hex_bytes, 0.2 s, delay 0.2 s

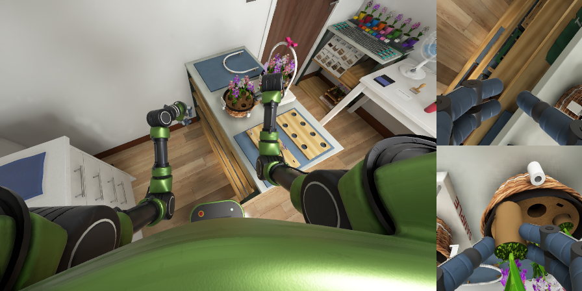R 232 609 612, -21 88 42, -90 -1 -44, 24, tips 0 -21 145, 12 18 146, -12 22 147. L -163 652 499, 20 91 36, 43 -41 80, 13, tips 0 16 145, 12 -14 146, -12 -15 146. Base. Camera 804, 0 89 45, 100 0 0

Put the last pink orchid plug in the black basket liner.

80E84D8E18007FE80EED7800800800800800800800800800800800800800800800E33800800800800800800800800800800800800
